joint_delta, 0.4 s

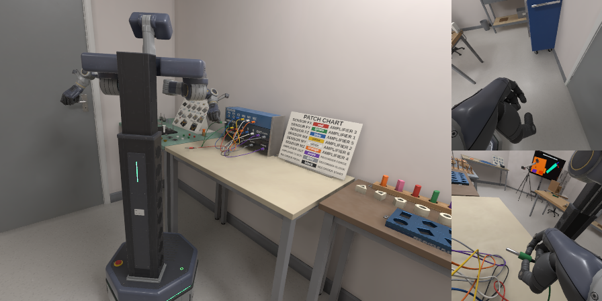R joints -35 88 98 82 -133 -105 142, 353 -324 187, -19 -33 -92, -98 11 16, 2, tips 19 35 106, 20 58 107, 6 45 63, -10 43 55, -22 43 50. L joints 4 104 97 85 57 55 -100, 352 635 248, 34 28 -90, 85 -49 17, 11, tips 17 -28 107, 17 -66 107, 6 -43 74, -10 -41 66, -22 -39 59. Torso joints 608. Base. Camera -1150 -421 496, 95 3 -30, 5 -100 6

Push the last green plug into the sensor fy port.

R470516485446432540428498t501509496i501491495m500500499r500499500l500500500 L499505496499496505499500t500500500i500500500m500500501r500500499l500501500 T495 B500500500
